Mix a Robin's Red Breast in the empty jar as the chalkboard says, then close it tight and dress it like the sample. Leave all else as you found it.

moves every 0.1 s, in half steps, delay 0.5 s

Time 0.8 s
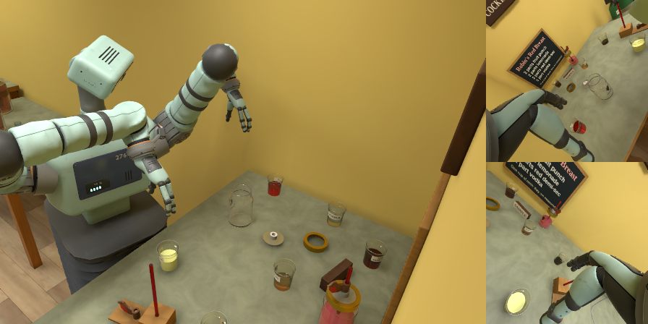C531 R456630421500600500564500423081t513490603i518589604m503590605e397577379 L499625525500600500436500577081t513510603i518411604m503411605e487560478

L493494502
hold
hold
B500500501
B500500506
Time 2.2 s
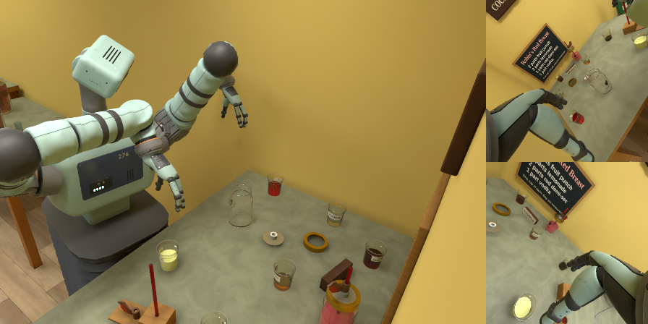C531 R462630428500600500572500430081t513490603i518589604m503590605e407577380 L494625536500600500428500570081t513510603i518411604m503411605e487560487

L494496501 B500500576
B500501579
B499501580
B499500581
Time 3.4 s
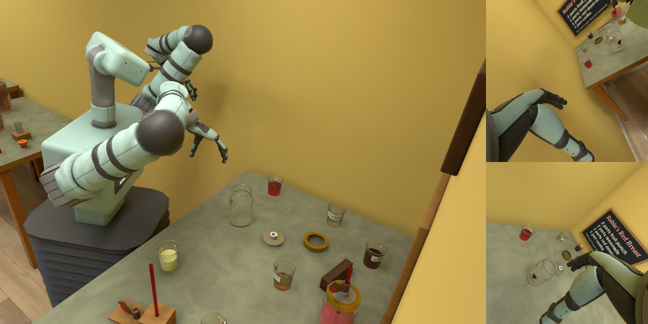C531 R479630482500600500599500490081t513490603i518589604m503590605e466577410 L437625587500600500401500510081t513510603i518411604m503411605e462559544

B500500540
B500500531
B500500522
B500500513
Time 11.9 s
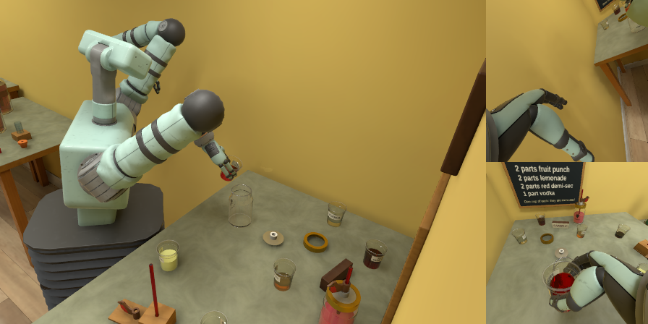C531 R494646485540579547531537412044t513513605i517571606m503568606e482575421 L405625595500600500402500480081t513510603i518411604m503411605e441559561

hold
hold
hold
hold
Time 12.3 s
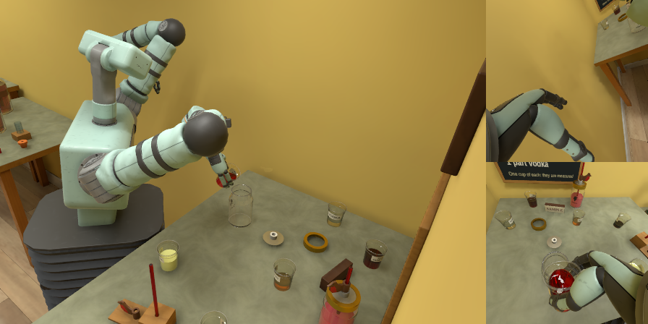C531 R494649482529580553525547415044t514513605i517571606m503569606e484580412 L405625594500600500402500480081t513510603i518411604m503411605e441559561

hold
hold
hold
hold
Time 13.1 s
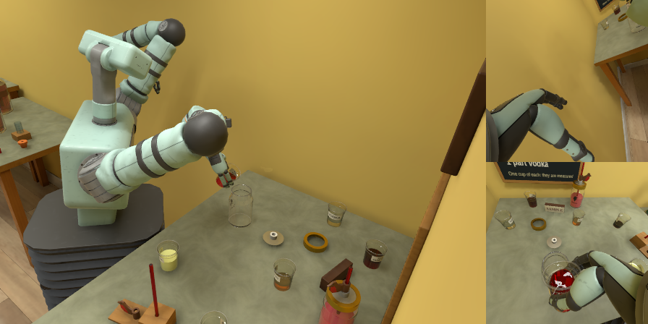C531 R494649482530580552525546415044t514514605i517571606m503569606e484580412 L405625595500600500402500480081t513510603i518411604m503411605e441559561

hold
hold
R501498498506500509500
R505500496511500518500
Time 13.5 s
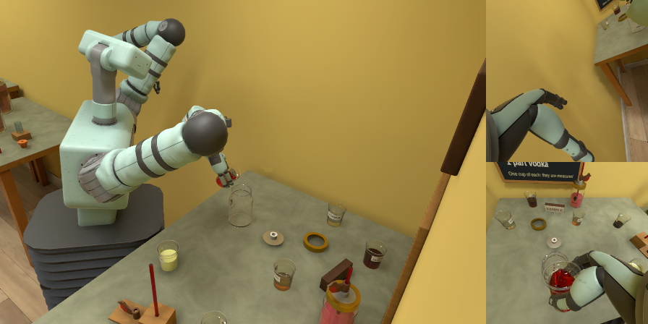C531 R494649482530580552525546415044t514514605i517571606m503569606e484580412 L405625595500600500402500480081t513510603i518411604m503411605e441559561

R508502493514500521500
R509504492514500521500
R506504492513500522500
R505500494513500522500
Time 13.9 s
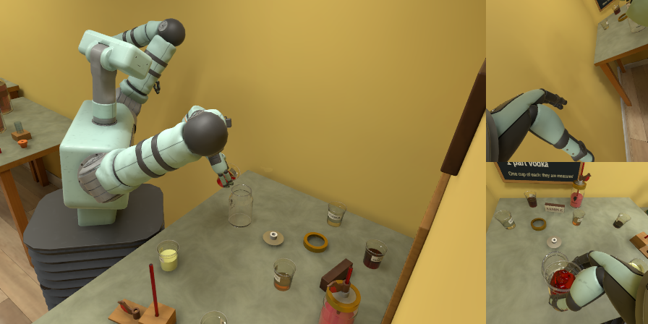C531 R494649482527580554524548416044t514514605i517571606m503569606e484580411 L405625595500600500402500480081t513510603i518411604m503411605e441559561

R504498495513500522500
R502498497513500522500
R500498497513500522500
R500498497513500522500
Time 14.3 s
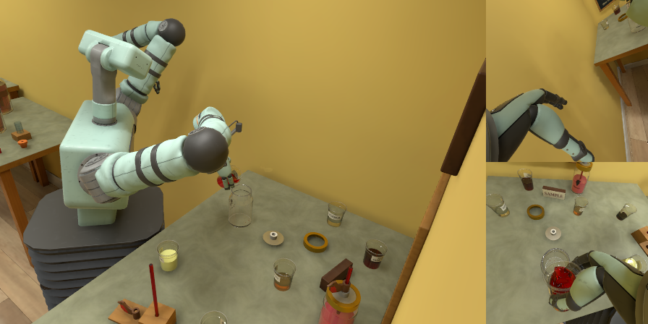C531 R496650481514578561514560421044t514514605i517571606m503569606e485586403 L405625594500600500402500480081t513510603i518411604m503411605e441559561

R502498497514500521500
R502496497514500521500
R502494497513500522500
R501496496513500522500
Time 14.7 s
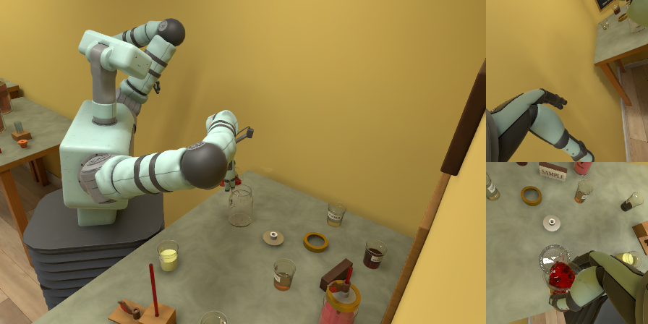C531 R496650481501573569503569427044t514514605i517571606m503569606e484591397 L405625595500600500402500480081t513510603i518411604m503411605e441559561

R501496496515500524500
R502496497513500522500
R502496497514500521500
R504496495514500521500
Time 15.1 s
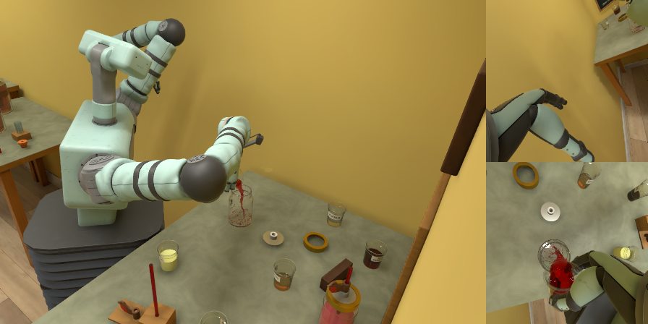C531 R497650480489564576491575435044t514514605i517571606m504569606e484596393 L405625594500600500402500480081t513510603i518411604m503411605e441559561

R504496495513500522500
R505496496513500522500
R505496496513500522500
R505496494513500522500
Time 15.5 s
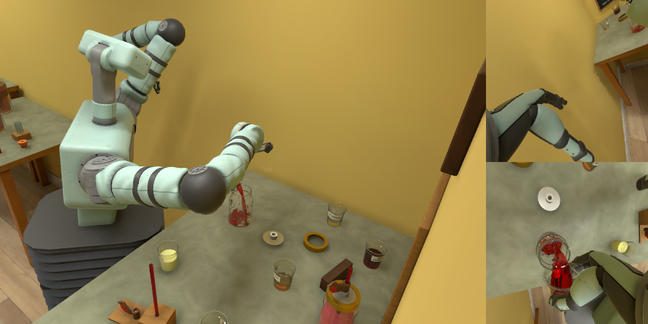C531 R497649480479553582477579443044t514514605i517571606m504569606e484601390 L405625594500600500402500480081t513510603i518411604m503411605e441559561

R505496494513500522500
R505496496514500521500
R505498496513500520500
R504498495511500518500
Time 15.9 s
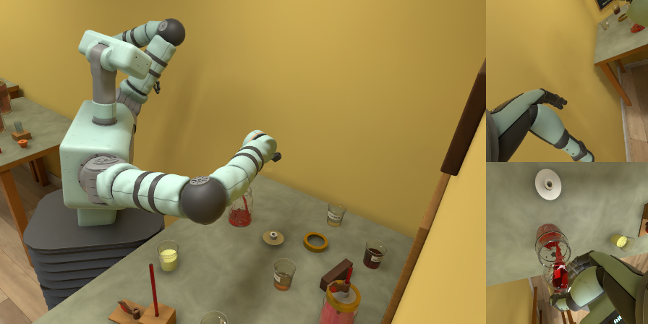C531 R499648479471541587463579451044t514514605i517571606m504569606e485605389 L405625594500600500402500480081t513510603i518411604m503411605e441559561

hold
hold
R497496500500500500500
hold
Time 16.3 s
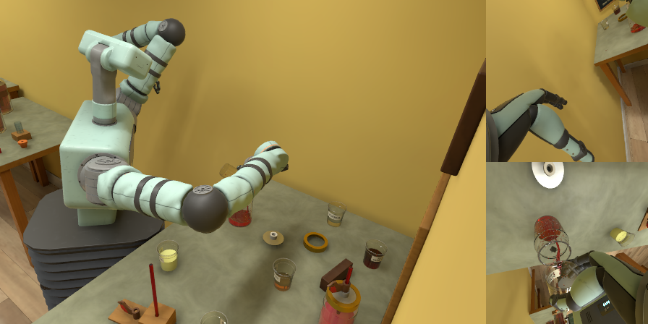C531 R500648479465526590450576459044t514514605i517571606m504569606e486610388 L405625594500600500402500480081t513510603i518411604m503411605e441559561

hold
hold
hold
hold
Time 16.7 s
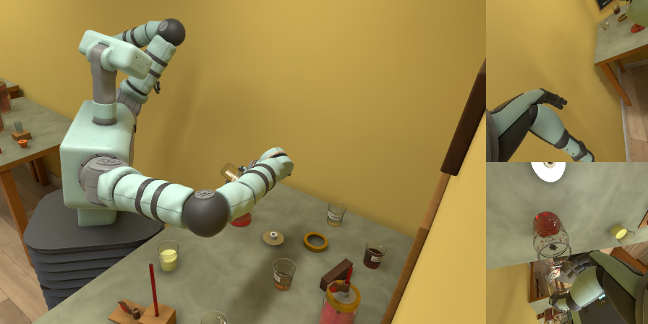C531 R501647478464522591447575461044t514514605i517571606m504569606e486611388 L405625594500600500402500480081t513510603i518411604m503411605e441559561

R497498500
hold
hold
hold
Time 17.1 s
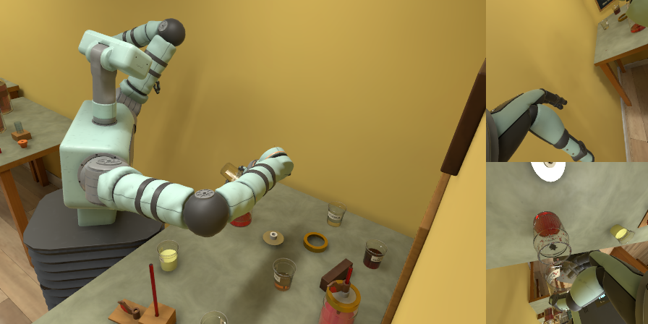C531 R501647478464522591447575461044t514514605i517571606m504569606e486611388 L405625594500600500402500480081t513510603i518411604m503411605e441559561

hold
hold
hold
hold
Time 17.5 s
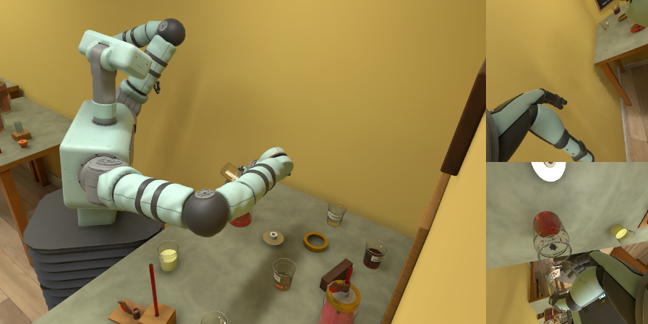C531 R501647478464522591447575461044t514514605i517571606m504569606e486612388 L405625594500600500402500480081t513510603i518411604m503411605e441559561

hold
R492496504490500483500
R485498506478500466500
R481498508472500454500
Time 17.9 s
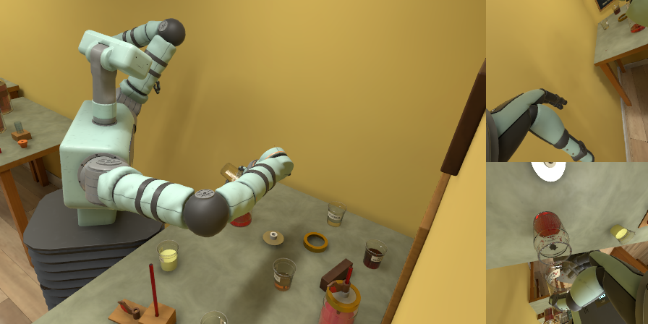C531 R501647478464522591447575461044t514514605i517571606m504569606e486612388 L405625594500600500402500480081t513510603i518411604m503411605e441559561

R480500510470500447500
R483500510467500445500
R487500508467500445500
R488498506467500445500
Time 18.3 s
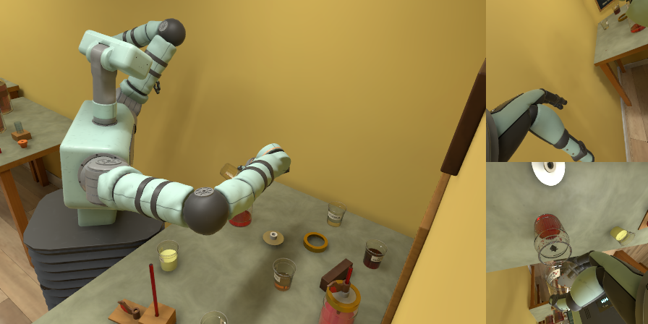C531 R499648479468534588456578455044t514514605i517571606m504569606e485608388 L405625594500600500402500480081t513510603i518411604m503411605e441559561

R488496506467500445500
R487494508467500445500e500438563
R483488510467500445500
R480482517467500445500
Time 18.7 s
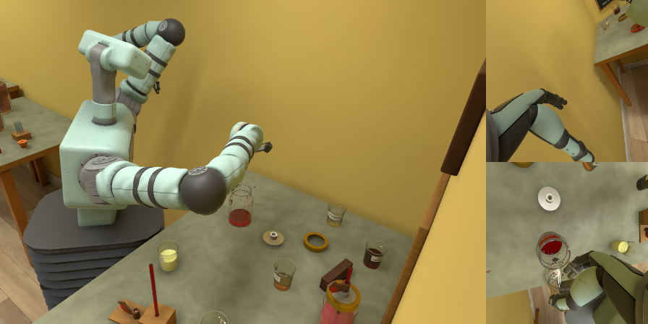C531 R497650481488563577489576436043t514514605i517571606m504569606e485597392 L405625594500600500402500480081t513510603i518411604m503411605e441559561

R485474529467500445500
R513468552470500447500
R544466571473498449500
R569474577475494456500
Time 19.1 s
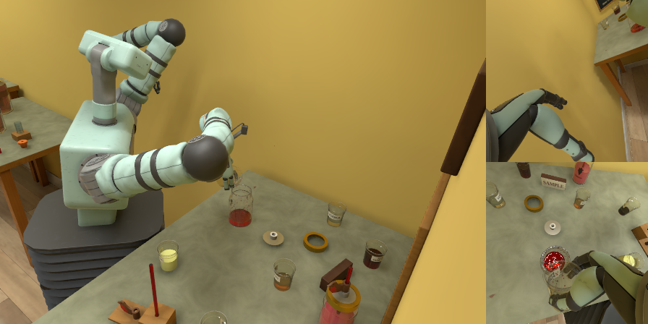C531 R495649482518579559518556419043t514514605i517571606m504569606e484584406 L405625594500600500402500480081t513510603i518411604m503411605e441559561

R583486576481492463500
R589504568484492468500
R591522562487490475500
R587546554492490484500
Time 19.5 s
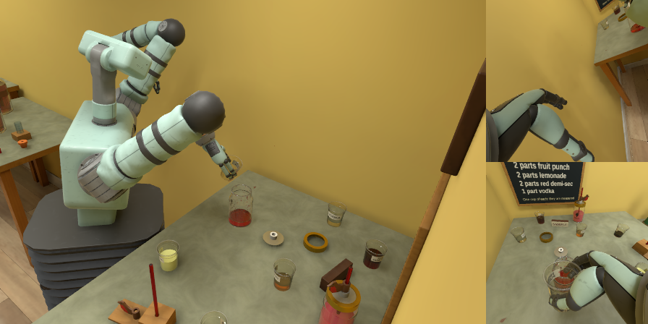C531 R499643492550576541535525410043t514514605i517571606m504569606e480571433 L404625595500600500402500480081t513510603i518411604m503411605e441559561

R579568542498490493500
R565588529500490497500
R550600517501492498500
R530596507
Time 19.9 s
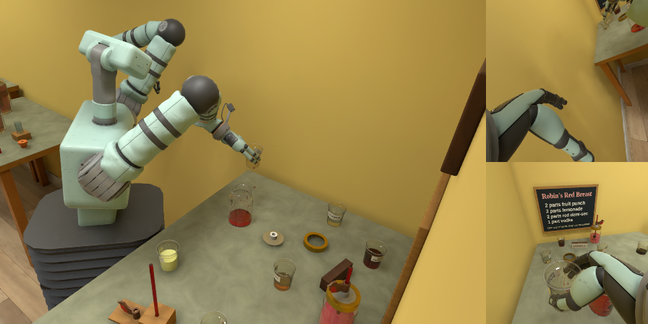C531 R519644508566567534544503410043t514514605i517571606m504569606e477575454 L405625595500600500402500480081t513510603i518411604m503411605e441559561

R513584500502496501500
R505566496
R501546496
R499526494
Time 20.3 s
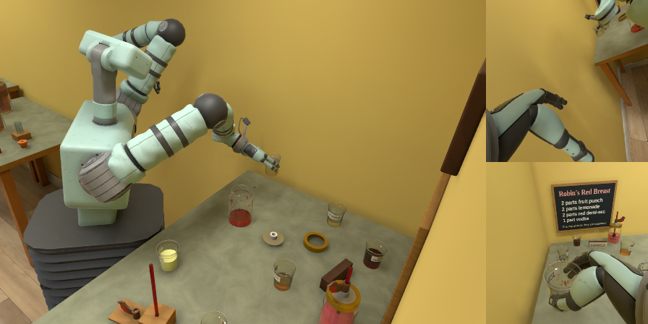C531 R534662516566565537550499413043t514514605i517571606m504569606e483592463 L405625595500600500402500480081t513510603i518411604m503411605e441559561

R498512496
hold
hold
hold
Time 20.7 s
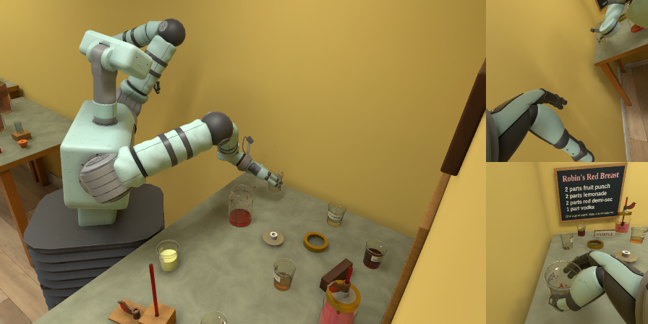C531 R536677517565565539551499414043t514514605i517571606m504569606e486603465 L405625595500600500402500480081t513510603i518411604m503411605e441559561

hold
Rt499504500m500496500
Rt499500500i499500500m500499500
Rt500499500i500501500m500501500
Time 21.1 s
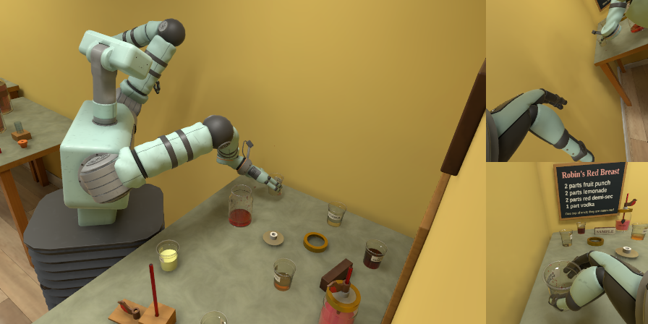C531 R536678517565565539551499414043t514514605i518571606m504569606e486604466 L405625595500600500402500480081t513510603i518411604m503411605e441559561

Rt500499500i500502500m500502500
Rt500498500i500503500m500503500
Rt500497500i500504500m500503500
Rt499489500i500509500m500508500
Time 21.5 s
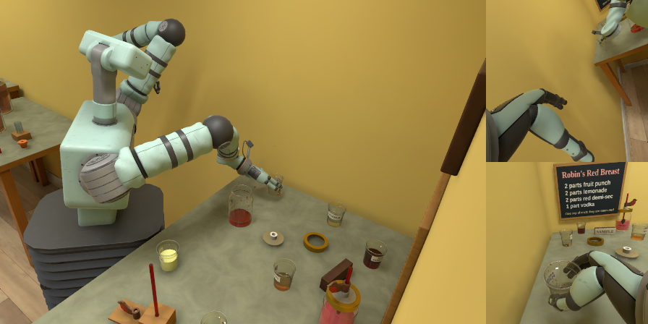C531 R536678517565565539551499414044t514513605i517571606m504569606e486604465 L405625595500600500402500480081t513510603i518411604m503411605e441559561

Rt499485499i500514499m500512499
Rt499486500m500511500
Ri500505499m500507499
Rt499496500i500499500
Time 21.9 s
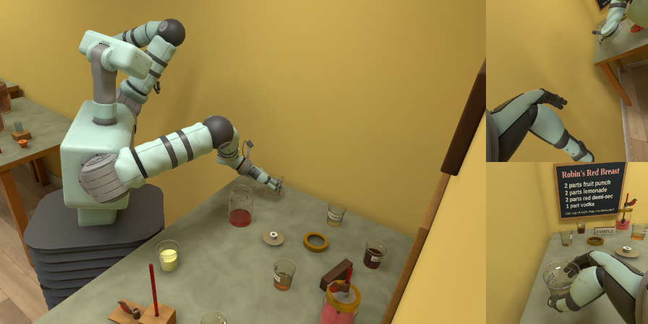C531 R536679517565565539551500414050t515511605i517574606m504572606e486604465 L405625595500600500402500480081t513510603i518411604m503411605e441559561

Ri500497501
hold
hold
hold
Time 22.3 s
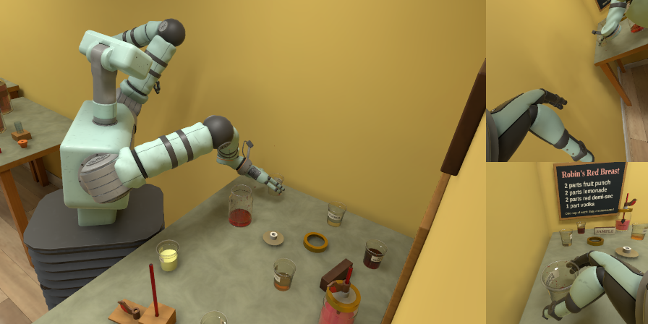C531 R536679517565565539551500414078t513495605i517587605m504584606e486604465 L405625595500600500402500480081t513510603i518411604m503411605e441559561

hold
hold
hold
hold
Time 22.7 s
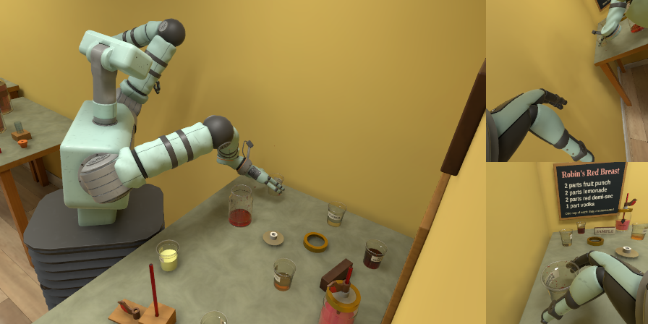C531 R536679517565565539551500414078t513494605i517585606m504585605e486604465 L405625595500600500402500480081t513510603i518411604m503411605e441559561

hold
hold
hold
hold
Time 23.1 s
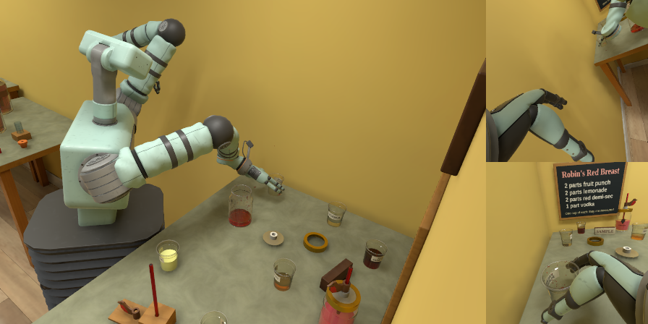C531 R536679517565565539551500414077t513494605i517584606m504585605e486604465 L405625595500600500402500480081t513510603i518411604m503411605e441559561

hold
hold
hold
hold
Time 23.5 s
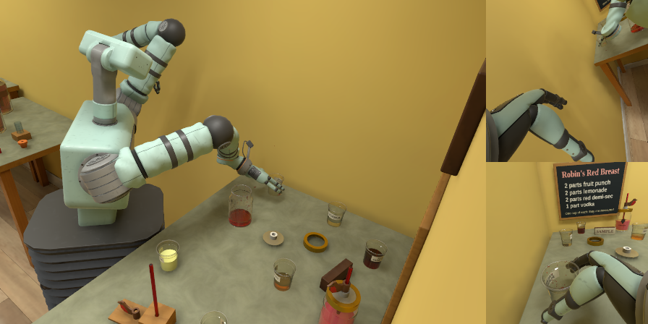C531 R536679517565565539551500414077t513494605i517584606m504585605e486604465 L405625595500600500402500480081t513510603i518411604m503411605e441559561

hold
hold
hold
hold
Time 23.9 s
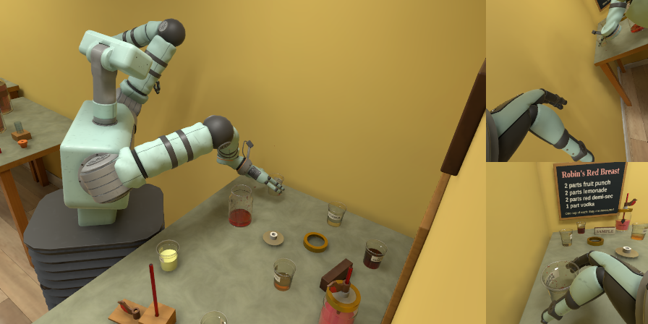C531 R536679517565565539551500414077t513494605i517584606m504585605e486604465 L405625595500600500402500480081t513510603i518411604m503411605e441559561

hold
hold
hold
hold
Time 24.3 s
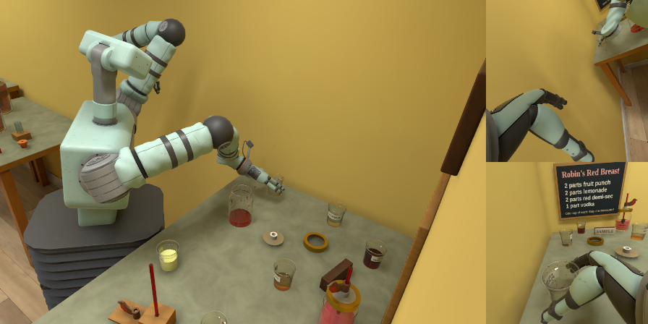C531 R536679517565565539551500414077t513494605i517584606m504585605e486604465 L405625595500600500402500480081t513510603i518411604m503411605e441559561

hold
hold
hold
hold
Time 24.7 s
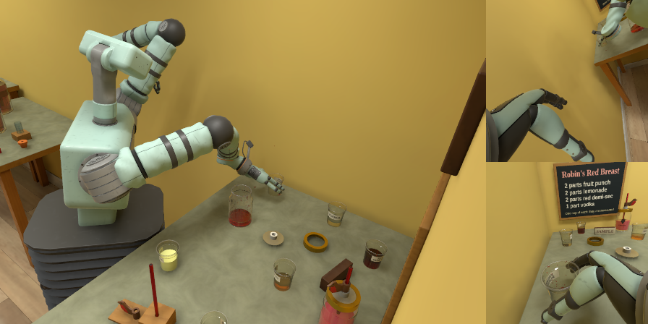C531 R536679517565565539551500414077t513494605i517584606m504585605e486604465 L405625595500600500402500480081t513510603i518411604m503411605e441559561

hold
hold
hold
hold
